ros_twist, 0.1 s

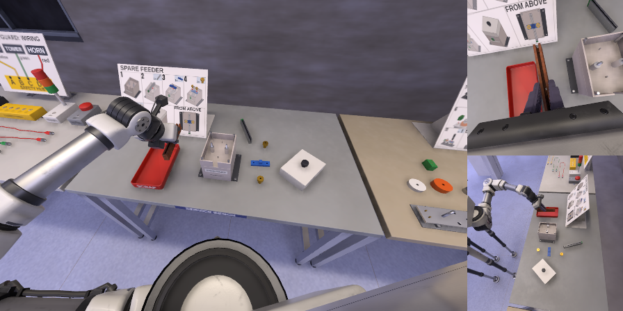R 712 100 169, 52 -15 -84, -28 -96 0, 16. Base. Camera 246 -17 582, 64 -14 -75, -22 -98 0

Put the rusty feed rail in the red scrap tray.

twist: {linear: {x: 0.055, y: 0.189, z: -0.114}, angular: {x: -0.07, y: 0.05, z: 0.05}}
gripper: {position: 0.007}
cmd_vel: {linear: {x: 0.000, y: 0.000}, angular: {z: 0.00}}
